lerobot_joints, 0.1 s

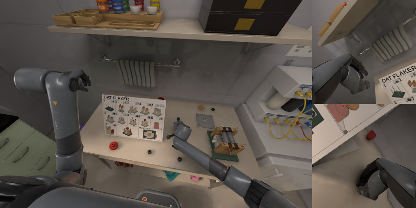R joints 21 27 -58 88 -4 -59 51, 543 -85 19, 4 -21 -98, 97 26 -1, 23, tips 17 27 123, 25 67 124, 6 66 124, -13 40 63. L joints 9 20 22 136 14 -93 9, 499 421 404, 32 10 -94, -91 -24 -34, 14, tips 16 -31 123, 25 -62 124, 6 -62 124, -13 -40 66. Torso joints 781. Base. Camera 129 13 736, 68 11 -73, 16 -99 0
{"right_j1.pos": 20.7, "right_j2.pos": 27.3, "right_j3.pos": -58.5, "right_j4.pos": 88.3, "right_j5.pos": -4.2, "right_j6.pos": -59.3, "right_j7.pos": 50.6, "right_grip.pos": 24, "right_thumb_x.pos": 16.6, "right_thumb_y.pos": 27.3, "right_thumb_z.pos": 123.0, "right_index_x.pos": 25.4, "right_index_y.pos": 67.3, "right_index_z.pos": 124.3, "right_middle_x.pos": 5.6, "right_middle_y.pos": 66.2, "right_middle_z.pos": 124.4, "right_ring_x.pos": -13.2, "right_ring_y.pos": 40.2, "right_ring_z.pos": 63.2, "left_j1.pos": 9.5, "left_j2.pos": 19.9, "left_j3.pos": 21.8, "left_j4.pos": 135.9, "left_j5.pos": 14.1, "left_j6.pos": -93.3, "left_j7.pos": 8.6, "left_grip.pos": 15, "left_thumb_x.pos": 16.2, "left_thumb_y.pos": -31.4, "left_thumb_z.pos": 123.4, "left_index_x.pos": 24.9, "left_index_y.pos": -62.1, "left_index_z.pos": 124.3, "left_middle_x.pos": 5.6, "left_middle_y.pos": -62.0, "left_middle_z.pos": 123.9, "left_ring_x.pos": -13.1, "left_ring_y.pos": -40.0, "left_ring_z.pos": 66.2, "t1.pos": 781.4, "forward.pos": 0.0, "left.pos": 0.0, "turn_left.pos": 0.0}

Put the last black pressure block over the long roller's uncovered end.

{"right_j1.pos": 20.8, "right_j2.pos": 27.4, "right_j3.pos": -58.4, "right_j4.pos": 88.6, "right_j5.pos": -4.0, "right_j6.pos": -59.6, "right_j7.pos": 50.4, "right_grip.pos": 8, "right_thumb_x.pos": 20.9, "right_thumb_y.pos": 61.6, "right_thumb_z.pos": 109.1, "right_index_x.pos": 24.4, "right_index_y.pos": 50.6, "right_index_z.pos": 119.4, "right_middle_x.pos": 5.6, "right_middle_y.pos": 48.1, "right_middle_z.pos": 116.4, "right_ring_x.pos": -13.2, "right_ring_y.pos": 40.3, "right_ring_z.pos": 61.7, "left_j1.pos": 9.5, "left_j2.pos": 19.9, "left_j3.pos": 21.8, "left_j4.pos": 135.8, "left_j5.pos": 14.1, "left_j6.pos": -93.2, "left_j7.pos": 8.6, "left_grip.pos": 15, "left_thumb_x.pos": 16.3, "left_thumb_y.pos": -30.6, "left_thumb_z.pos": 123.5, "left_index_x.pos": 25.2, "left_index_y.pos": -62.1, "left_index_z.pos": 124.3, "left_middle_x.pos": 5.6, "left_middle_y.pos": -61.5, "left_middle_z.pos": 123.9, "left_ring_x.pos": -13.2, "left_ring_y.pos": -39.9, "left_ring_z.pos": 66.0, "t1.pos": 781.4, "forward.pos": -0.1, "left.pos": 0.0, "turn_left.pos": 0.0}
